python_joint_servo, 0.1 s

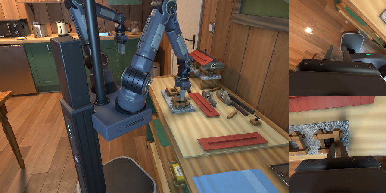R joints -33 37 -39 119 4 31 25, 391 -202 90, 0 0 -100, -49 -87 0, 15. L joints 20 -7 9 114 -20 70 -5, 316 327 283, 0 0 -100, 0 -100 0, 29. Torso joints 539. Base. Camera -418 -873 610, 55 71 -44, 78 -62 -1
right.servo_j([-0.575, 0.645, -0.685, 2.077, 0.077, 0.537, 0.444])
right.gripper.move(0.015)
left.servo_j([0.343, -0.123, 0.155, 1.982, -0.345, 1.230, -0.083])
left.gripper.move(0.029)
torso.move(0.539)
base.move(0.000, 0.000, 0.000)

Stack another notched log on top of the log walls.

right.servo_j([-0.554, 0.668, -0.668, 2.079, 0.086, 0.510, 0.437])
right.gripper.move(0.000)
